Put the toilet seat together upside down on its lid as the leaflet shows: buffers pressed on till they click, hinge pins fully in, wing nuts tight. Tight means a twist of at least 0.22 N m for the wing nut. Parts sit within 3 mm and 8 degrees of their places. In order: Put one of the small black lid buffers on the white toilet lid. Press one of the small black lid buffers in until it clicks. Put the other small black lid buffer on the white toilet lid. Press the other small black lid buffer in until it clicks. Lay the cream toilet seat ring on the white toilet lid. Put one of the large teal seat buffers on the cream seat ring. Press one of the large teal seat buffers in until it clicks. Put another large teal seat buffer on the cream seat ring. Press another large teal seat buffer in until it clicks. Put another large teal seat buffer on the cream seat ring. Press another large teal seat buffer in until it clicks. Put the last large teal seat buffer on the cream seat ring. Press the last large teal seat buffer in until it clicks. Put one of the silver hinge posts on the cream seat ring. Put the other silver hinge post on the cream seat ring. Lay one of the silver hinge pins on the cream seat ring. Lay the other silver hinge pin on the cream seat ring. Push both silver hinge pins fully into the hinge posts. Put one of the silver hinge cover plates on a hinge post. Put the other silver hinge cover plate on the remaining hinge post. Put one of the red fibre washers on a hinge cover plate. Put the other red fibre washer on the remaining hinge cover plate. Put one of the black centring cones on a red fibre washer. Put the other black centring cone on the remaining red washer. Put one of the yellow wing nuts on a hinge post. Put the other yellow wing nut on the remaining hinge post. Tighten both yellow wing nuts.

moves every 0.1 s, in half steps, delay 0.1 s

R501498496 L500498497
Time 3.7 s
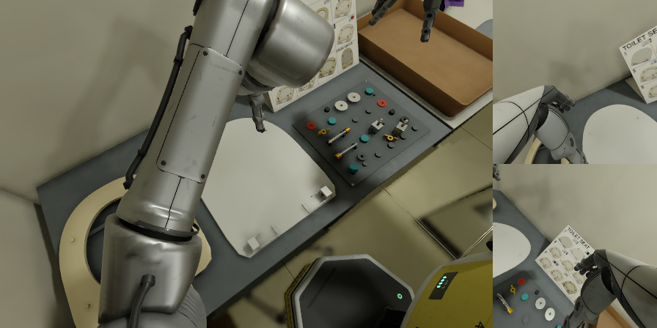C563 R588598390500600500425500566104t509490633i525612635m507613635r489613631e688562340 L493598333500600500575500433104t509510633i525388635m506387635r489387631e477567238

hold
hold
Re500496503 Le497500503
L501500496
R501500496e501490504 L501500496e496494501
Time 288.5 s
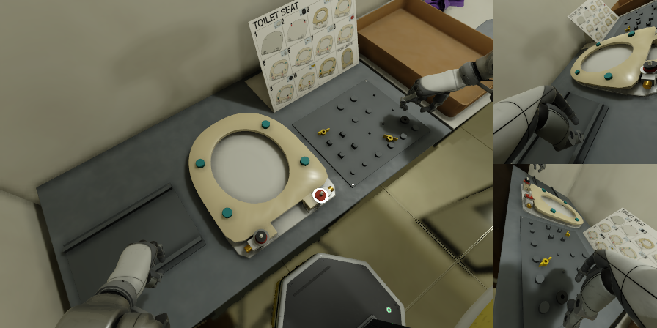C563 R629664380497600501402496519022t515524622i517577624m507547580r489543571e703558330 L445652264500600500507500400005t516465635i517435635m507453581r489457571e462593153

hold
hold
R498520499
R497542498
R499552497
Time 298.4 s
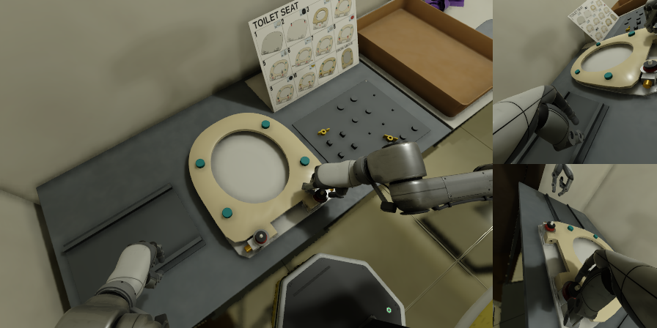C563 R546666311498600500402498520020t516526622i517576624m507548574r489545566e659630307 L445652264500600500507500400005t516465635i517435635m507453581r489457571e461593153

Rr500499503
R501496498
R501478498
R503460499
R503454499
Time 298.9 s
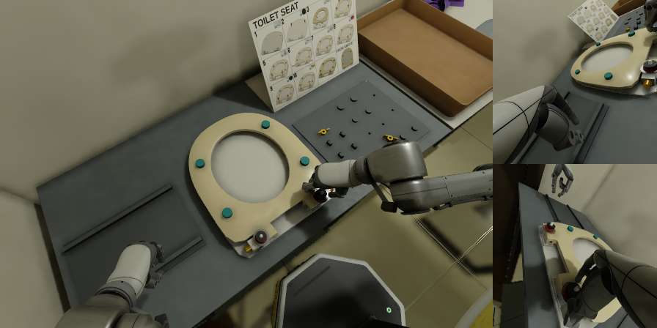C563 R546663311497600500402497520020t516526622i517576624m507547580r489543571e658629308 L445652264500600500507500400005t516465635i517435635m507453581r489457571e461593153

R502456501
R502474501
R503492499
R503498499
hold
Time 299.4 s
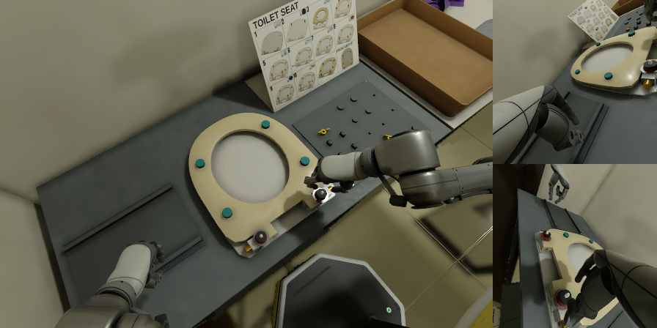C563 R546656311497600500402498520020t516526622i517576624m507547580r489543571e657629311 L445652264500600500507500400005t516465635i517435635m507453581r489457571e461593153

hold
Rt499497503i499505504
Rt497488510i498516510
Rt495475512i499527511
Rt495472507i501527505
Rt496478500i501515500
Ri501507498
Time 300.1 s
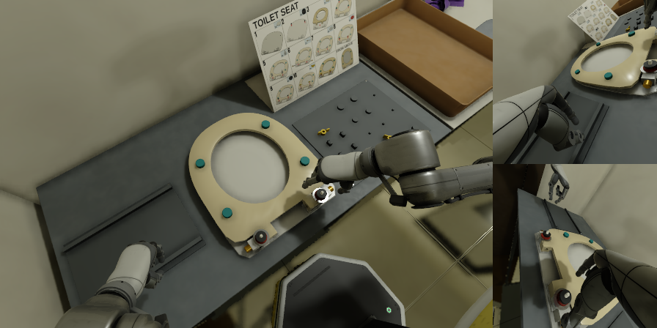C563 R546656311498600500402498520063t510498635i516608635m507547580r489543571e657629311 L445652264500600500507500400005t516465635i517435635m507453581r489457571e461593153

Ri500503499
hold
Rt500499500
R503492502t501506501i500492501
R504474508500502500500t501510501i500489501
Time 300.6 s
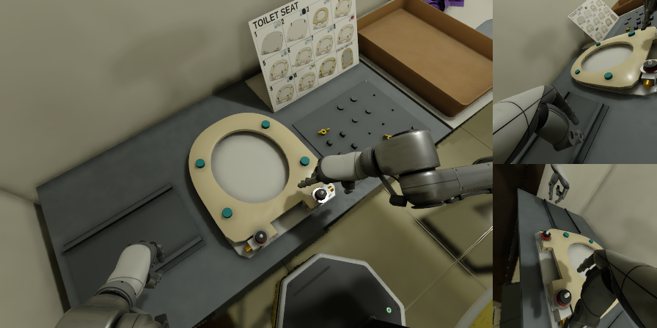C563 R546656311497600500402498520070t509492633i516610635m507547580r489543571e657629311 L445652264500600500507500400005t516465635i517435635m507453581r489457571e461593153

R509466530500508500500t502512501i500488501
R516480572500518500500t502510500i500490500
R526498607500528500500t502510500i500489500
R530504620502532501500t502510500i500489500
R529506621502532501500t502511500i500489500
